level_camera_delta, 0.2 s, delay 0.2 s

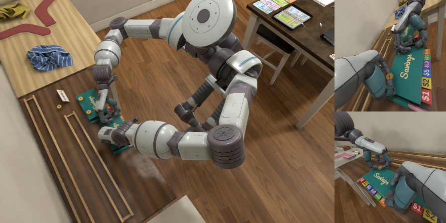R -271 1196 738, 52 77 -38, -58 -1 -81, 6, tips 26 39 132, 27 77 134, 9 54 91. L -269 1191 592, -2 100 0, 93 1 -37, 8, tips 24 -37 133, 27 -76 135, 9 -56 79. Camera 1218, 1 83 55, 100 -1 0

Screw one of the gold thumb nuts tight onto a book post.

R501506498500500500502t498499501i499502501m500500500 L498501503500550500492t502492497i502509496m500500500
